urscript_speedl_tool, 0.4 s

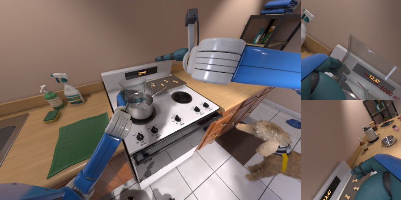R 72 117 400, -64 28 71, 76 12 64, 96, tips 15 -12 123, 21 106 124, 4 106 125. L -89 312 430, 55 22 81, 82 1 -57, 96, tips 15 15 121, 21 -105 122, 4 -101 126. Base. Camera 556, -1 63 78, 100 1 0

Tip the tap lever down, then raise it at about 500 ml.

speedl(in_tool([0.002, -0.008, 0.008, 0.00, 0.00, 0.00]), a=5) # right
rq_move(0) # right
set_thumb([0.000, 0.000, 0.000]) # right
set_index([0.000, 0.000, 0.000]) # right
set_middle([0.000, 0.000, 0.000]) # right
speedl(in_tool([-0.002, -0.009, -0.005, 0.00, 0.00, -0.01]), a=5) # left
rq_move(21) # left
set_thumb([0.000, 0.000, 0.000]) # left
set_index([0.000, 0.000, 0.000]) # left
set_middle([0.000, 0.000, 0.000]) # left
set_base([-0.017, 0.232, 0.295])
